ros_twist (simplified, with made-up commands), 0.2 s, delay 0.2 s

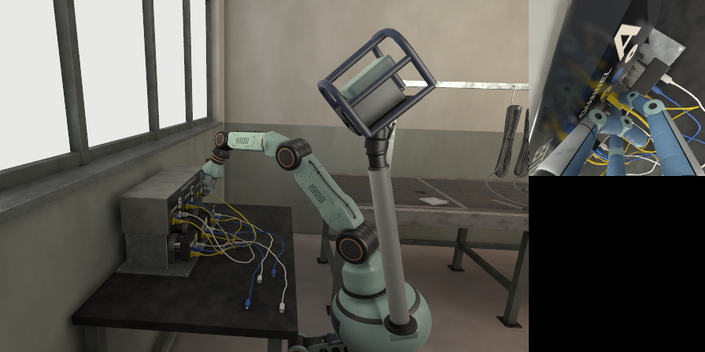R 592 -321 177, 39 1 -92, -92 -3 -39, 20, tips 0 28 102, 12 3 148, -12 5 149. Base. Camera 253 1047 599, 5 -97 -24, -100 -6 3

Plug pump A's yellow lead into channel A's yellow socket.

twist: {linear: {x: 0.000, y: 0.000, z: 0.000}, angular: {x: 0.00, y: 0.00, z: 0.00}}
gripper: {position: 0.033}
thumb: {thumb_x: 0.000, thumb_y: 0.000, thumb_z: 0.000}
index: {index_x: -0.019, index_y: -0.004, index_z: 0.003}
middle: {middle_x: 0.021, middle_y: -0.010, middle_z: -0.001}
cmd_vel: {linear: {x: 0.000, y: 0.000}, angular: {z: 0.00}}
